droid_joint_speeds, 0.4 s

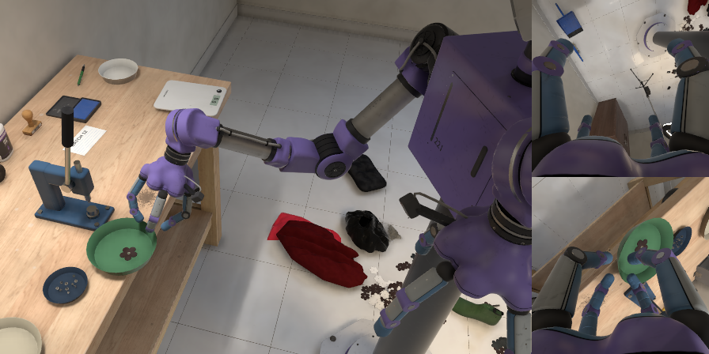R joints 31 2 85 52 -112 55, 743 -205 52, 42 24 -88, 89 -30 34, 45, tips 0 -33 179, 31 0 178, 0 32 178, -31 0 178. L joints 24 140 127 -68 103 -99, 329 363 435, 0 0 -100, 0 -100 0, 195, tips 0 110 179, 110 0 179, 0 -110 179, -110 0 179. Camera 681 626 1007, -19 -69 -70, -97 22 4

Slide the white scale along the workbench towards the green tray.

[0.08, 0.10, 0.17, 0.30, -0.36, 0.26, 0.77, 0.000, 0.000, 0.000, 0.000, 0.000, 0.000, -0.001, -0.003, 0.001, 0.000, 0.000, 0.000, 0.00, 0.00, 0.00, 0.00, 0.00, 0.00, 0.00, 0.000, 0.000, 0.000, 0.000, 0.000, 0.000, 0.000, 0.000, 0.000, 0.000, 0.000, 0.000]
